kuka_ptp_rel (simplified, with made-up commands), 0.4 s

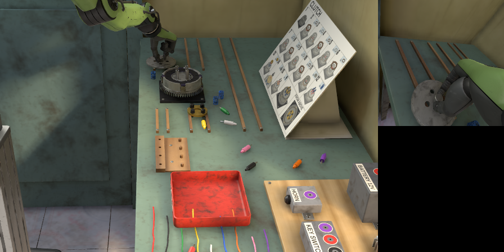R joints 20 23 49 -37 45, 558 -443 29, 10 4 -99, 71 -70 4, 5, tips 15 32 124, 16 60 125, 7 45 63, -11 43 56. Torso joints 918. Base. Camera -1152 -597 814, 85 3 -53, 5 -100 3

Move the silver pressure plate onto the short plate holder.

PTP_REL {A1 0.15, A2 0.03, A3 -0.47, A4 0.33, A5 -0.05}
GRIP(10.7)
SET_thumb({thumb_x -1.2, thumb_y -17.3, thumb_z 4.1})
SET_index({index_x -2.0, index_y 16.9, index_z 4.4})
